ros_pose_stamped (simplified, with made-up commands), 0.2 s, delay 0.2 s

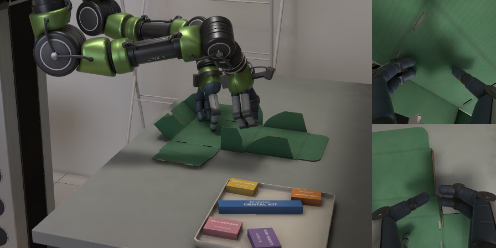R 562 -90 71, 33 -6 -94, -13 -99 1, 14, tips 0 -16 129, 12 15 131, -12 15 131. L 428 54 14, 2 -2 -100, 45 -89 2, 62, tips 0 40 139, 12 -39 140, -12 -39 140. Base. Camera 701 -1410 558, -21 91 -35, 97 23 2
right_pose: {position: {x: 0.5622, y: -0.0905, z: 0.0711}, orientation: {x: 0.983, y: -0.064, z: 0.169, w: 0.017}}
right_gripper: {position: 0.0141}
right_thumb: {thumb_x: 0.0000, thumb_y: -0.0161, thumb_z: 0.1293}
right_index: {index_x: 0.0115, index_y: 0.0151, index_z: 0.1306}
right_middle: {middle_x: -0.0115, middle_y: 0.0152, middle_z: 0.1306}
left_pose: {position: {x: 0.4280, y: 0.0535, z: 0.0135}, orientation: {x: 0.973, y: 0.232, z: 0.008, w: 0.010}}
left_gripper: {position: 0.0620}
left_thumb: {thumb_x: 0.0000, thumb_y: 0.0402, thumb_z: 0.1389}
left_index: {index_x: 0.0115, index_y: -0.0390, index_z: 0.1398}
left_middle: {middle_x: -0.0115, middle_y: -0.0389, middle_z: 0.1396}
base: {forward: 0.0000, left: 0.0000, turn_left: 0.000}

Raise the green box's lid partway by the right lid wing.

right_pose: {position: {x: 0.5825, y: -0.0943, z: 0.0477}, orientation: {x: 0.996, y: -0.064, z: 0.053, w: 0.010}}
right_gripper: {position: 0.0174}
right_thumb: {thumb_x: 0.0000, thumb_y: -0.0173, thumb_z: 0.1293}
right_index: {index_x: 0.0115, index_y: 0.0166, index_z: 0.1306}
right_middle: {middle_x: -0.0115, middle_y: 0.0167, middle_z: 0.1307}
left_pose: {position: {x: 0.4278, y: 0.0518, z: 0.0032}, orientation: {x: 0.973, y: 0.230, z: 0.010, w: 0.023}}
left_gripper: {position: 0.0586}
left_thumb: {thumb_x: 0.0000, thumb_y: 0.0398, thumb_z: 0.1389}
left_index: {index_x: 0.0115, index_y: -0.0375, index_z: 0.1409}
left_middle: {middle_x: -0.0115, middle_y: -0.0327, middle_z: 0.1416}
base: {forward: 0.0000, left: 0.0001, turn_left: 0.001}
